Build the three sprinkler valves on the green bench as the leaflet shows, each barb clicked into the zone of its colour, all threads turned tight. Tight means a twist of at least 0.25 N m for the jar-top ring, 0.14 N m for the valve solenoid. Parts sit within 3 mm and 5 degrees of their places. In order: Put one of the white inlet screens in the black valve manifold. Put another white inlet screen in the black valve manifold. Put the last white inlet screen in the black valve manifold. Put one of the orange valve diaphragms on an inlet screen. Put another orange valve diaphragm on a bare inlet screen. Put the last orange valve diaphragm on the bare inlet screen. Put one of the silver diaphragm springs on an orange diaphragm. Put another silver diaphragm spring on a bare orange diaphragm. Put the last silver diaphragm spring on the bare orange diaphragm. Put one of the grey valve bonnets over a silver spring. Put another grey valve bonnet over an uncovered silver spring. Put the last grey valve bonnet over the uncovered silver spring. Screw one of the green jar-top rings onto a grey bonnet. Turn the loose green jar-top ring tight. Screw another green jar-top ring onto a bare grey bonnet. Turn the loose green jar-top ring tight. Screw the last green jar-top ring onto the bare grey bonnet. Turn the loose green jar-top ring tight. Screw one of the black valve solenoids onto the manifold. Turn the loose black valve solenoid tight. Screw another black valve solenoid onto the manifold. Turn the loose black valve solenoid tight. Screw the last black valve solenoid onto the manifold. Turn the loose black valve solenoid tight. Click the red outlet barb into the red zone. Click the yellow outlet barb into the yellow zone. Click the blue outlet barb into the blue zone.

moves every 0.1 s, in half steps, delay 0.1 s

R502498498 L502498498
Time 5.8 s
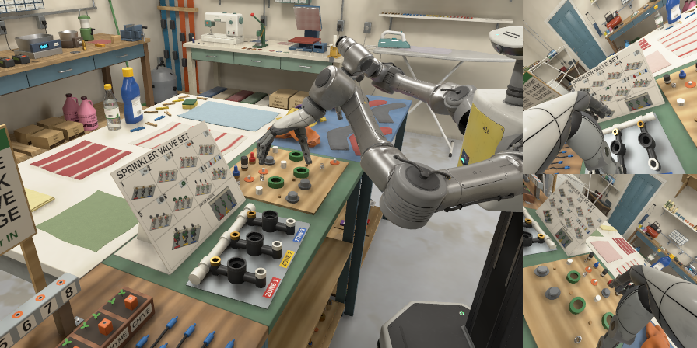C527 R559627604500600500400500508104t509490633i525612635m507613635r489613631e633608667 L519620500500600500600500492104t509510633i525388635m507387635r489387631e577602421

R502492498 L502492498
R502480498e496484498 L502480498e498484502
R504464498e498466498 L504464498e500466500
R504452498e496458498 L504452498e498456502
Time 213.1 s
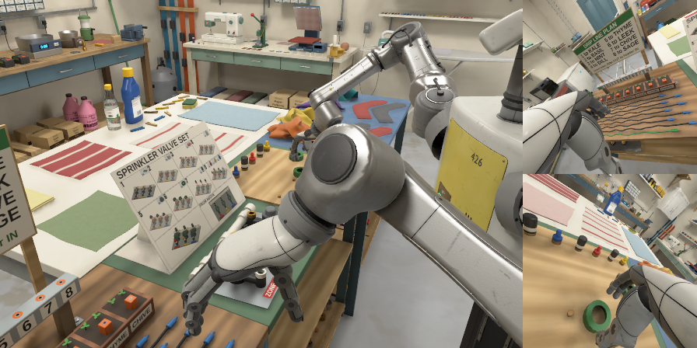C527 R542668595501600500445501584067t512509634i525593635m507593635r489544571e620558581 L498599344500600500600500503104t509510633i525388635m507387635r489387631e583575282

R501498499
R499506499
R497516497
R497524497501500501500
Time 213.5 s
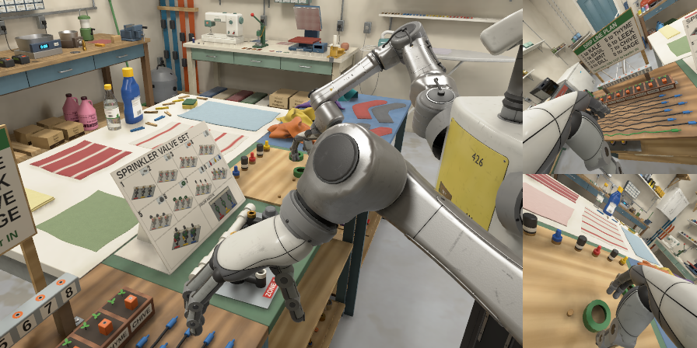C527 R542668595500600500445500584067t512509634i525593635m507593635r489544571e620558581 L498599344500600500600500503104t509510633i525388635m507387635r489387631e583575282

R501528499
R503528500
R503524500
R503518497
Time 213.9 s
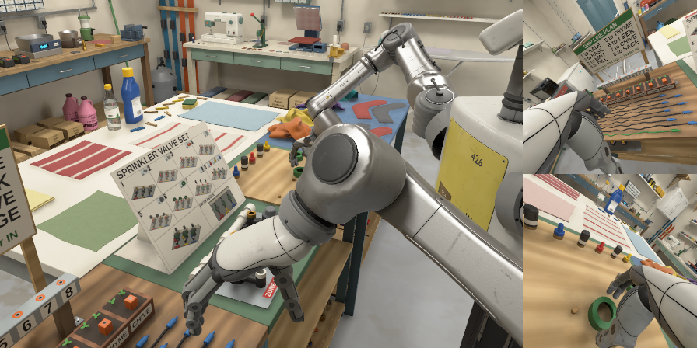C527 R541674595500600500445500584067t512509634i525593635m507593635r489544571e614559582 L498599344500600500600500503104t509510633i525388635m507387635r489387631e583575282

R503508497
hold
hold
Rt501504500i500497500m500496500
Rt501505500i500495500m500495500
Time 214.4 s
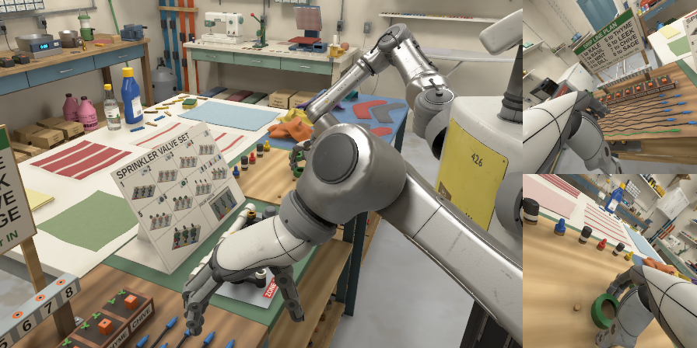C527 R541677595500600500445500584067t512509634i525593635m507593635r489544571e611560582 L498599344500600500600500503104t509510633i525388635m507387635r489387631e583575282

Rt501505500m500495500
Rt501504500i501495500m500495500
Rt501504500i501495500m500495500
Rt501504500i500495500m500495500
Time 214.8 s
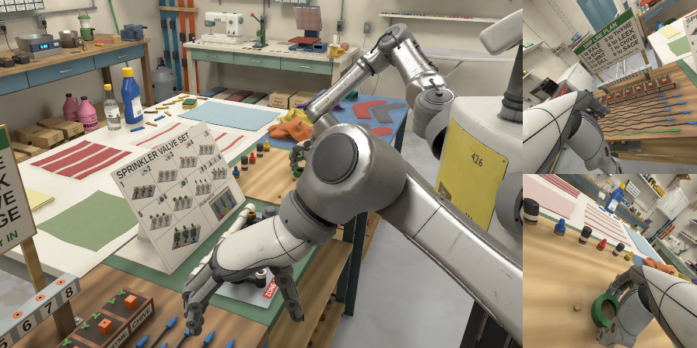C527 R541677595500600500445500584057t513514634i525588635m507587635r489544571e611560582 L498599344500600500600500503104t509510633i525388635m507387635r489387631e583575282

Rt500499500i500495500m501500500
Rt500504500i499498500m500498500
Rt501517498i499493499m500492498r500500497
Rt502530494i499488498m499486496
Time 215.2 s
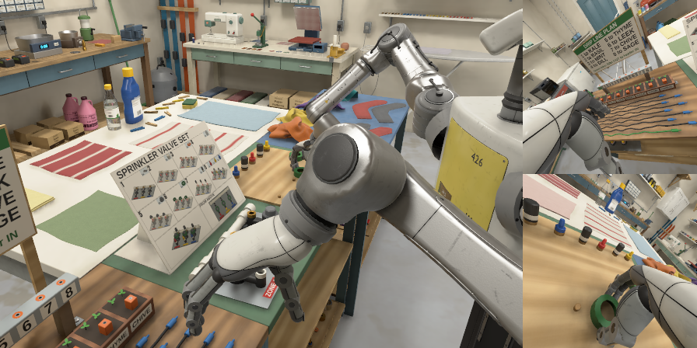C527 R541677595500600500445500584054t513514634i526584636m507585636r489544571e611560582 L498599344500600500600500503104t509510633i525388635m506387635r489387631e583575282

Rt503533492i499485497m500485495r500500497
Rt503533492i498483497m500483495r500500497
Rt502532493r500500497
Rt502532492i498483497r500500497
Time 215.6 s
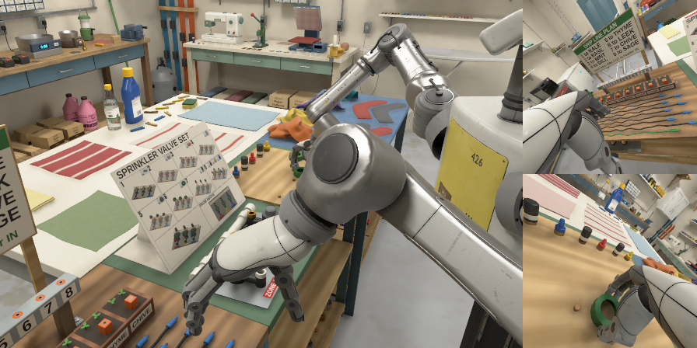C527 R541677595500600500445500584050t513518634i526583635m507584635r489544568e611560582 L498599344500600500600500503104t509510633i525388635m507387635r489387631e583575282

Rt502532492r500501497
Rt502533492r500501497
Rt502533492r500501497
R502498496t502533492m499484496r500501497
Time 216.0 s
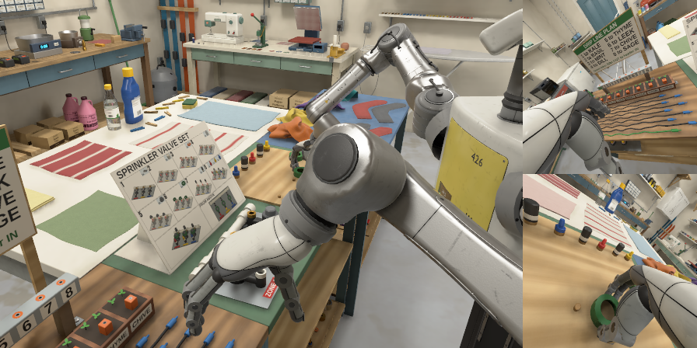C527 R541677595500600500445500584049t513517634i526583635m507583635r489545564e611560582 L498599344500600500600500503104t509510633i525388635m506387635r489387631e583575282

Rt502533492
Rt502533492r500501498
Rt502533492r500501499
Rt502533492
R501492499t502533492
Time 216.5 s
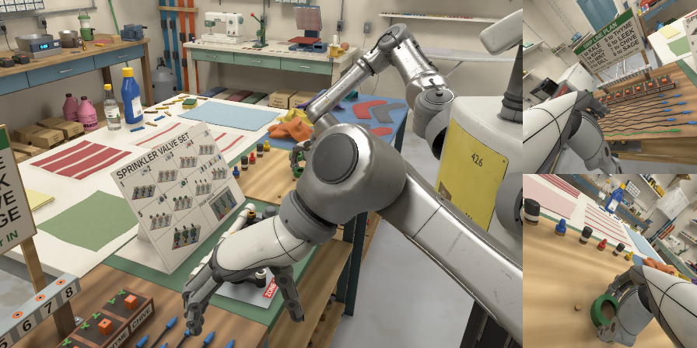C527 R541677595500600500445500584049t513517634i526583635m506583635r489546560e611560582 L498599344500600500600500503104t509510633i525388635m507387635r489387631e583575282

R501470499t502533492
R500444494500498500500t502533492
R495422477500494500500t502533492e562494493
R486412456500486500500t502533492e560498493
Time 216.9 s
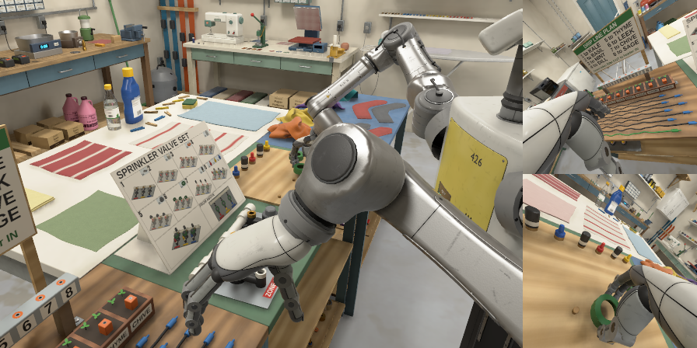C527 R541671595500600500445500583049t513517634i526583635m506583635r489546560e617559582 L498599344500600500600500503104t509510633i525388635m507387635r489387631e583575282

R476428431500480500500t502533492
R470450413499474501500t502533492
R463472403497470500500t502533492
R462488398499468499500t502533492m500484496
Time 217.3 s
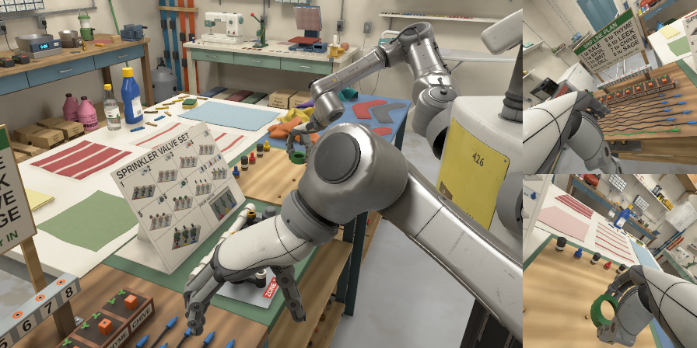C527 R536655581499600501433499575049t513517634i526583635m506583635r489546560e625558581 L498599344500600500600500503104t509510633i525388635m507387635r489387631e583575282

R463496397500468500500t502533492
R466498397500468500500t502533492
R466498397499468501500t502533492
R463498397499468501500t501533492
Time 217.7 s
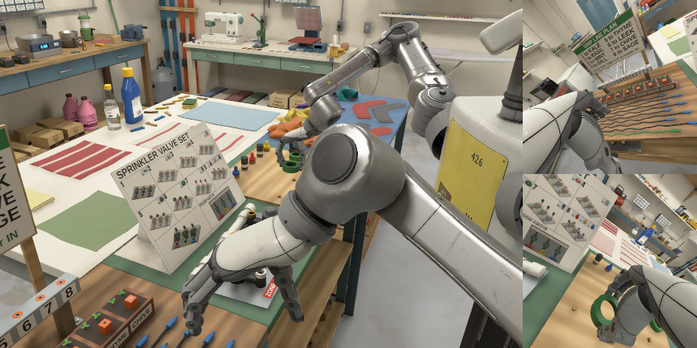C527 R528654558500600501417500556049t513517634i526583635m507583635r489546560e613558582 L498599344500600500600500503104t509510633i525388635m507387635r489387631e583575282

R463498397497470500500t501533492
R463498397499470499500t501533492
R463498397500468500500t501533492e403498482
R465498399499468501500t501533492
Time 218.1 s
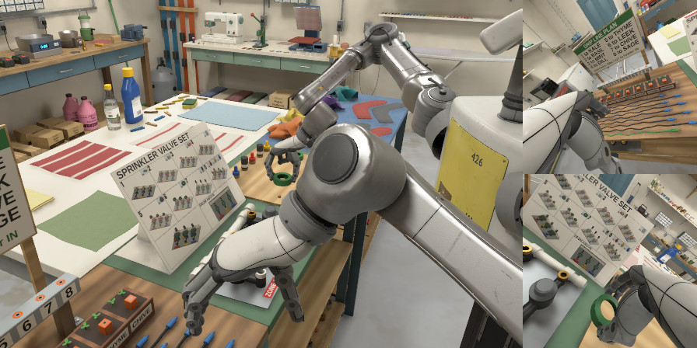C527 R519654536500600500406500535049t513517634i526583635m507583635r489546560e595558581 L498599344500600500600500503104t509510633i525388635m507387635r489387631e583575282

R465498399499468501500t501533492
R465498399499468501500t501533492
R465498399499468501500t501533492e406500459
R465500399499468501500t501533492e408498452
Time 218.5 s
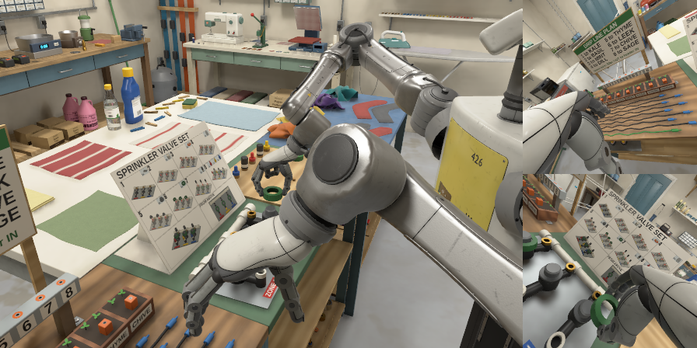C527 R511654513500600500401500511049t513517634i526583635m507583635r489546560e575558575 L498599344500600500600500503104t509510633i525388635m507387635r489387631e583575282

R465502399499470501500t501533492
R465504401499470501500t501533492
R470510416500474500500t501533492
R476520431499478501500t501533492
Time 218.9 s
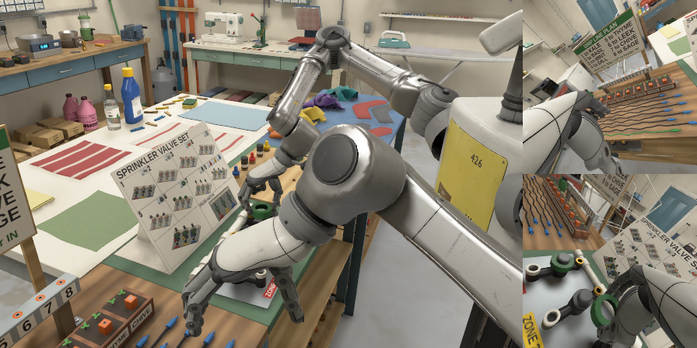C527 R502655490500600500401500488049t513517634i526583635m507583635r489546560e555559563 L498599344500600500600500503104t509510633i525388635m507387635r489387631e583575282

R487530460499488501500t501533492
R496534484499496501500t501533492
R501524499t501533492
Rt501533492
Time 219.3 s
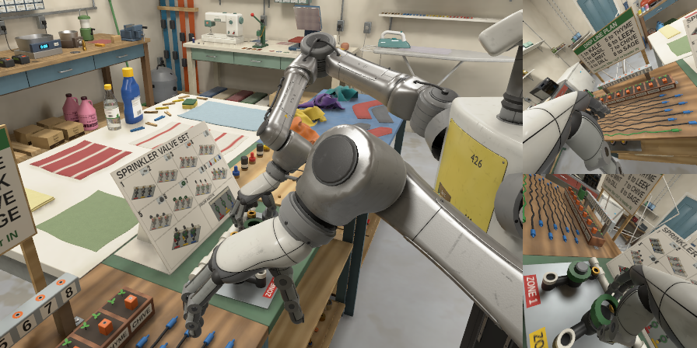C527 R499661480500600500403500477049t513517634i526583635m507583635r489546560e545563556 L498599343500600500600500503104t509510633i525388635m507387635r489387631e583575282

Rt501533492
Rt501533492m500484496
Rt501533492
Rt501533492
Rt501533492
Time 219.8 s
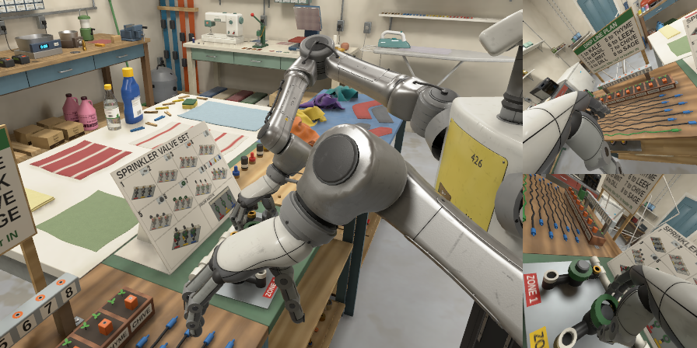C527 R499662480499600500403499477049t513517634i526583635m507583636r489546560e545564557 L498599344500600500600500503104t509510633i525388635m507387635r489387631e583575282

R503498503t501533492
Rt500533492
R501500501t500533492
Rt500533492
Rt500533492
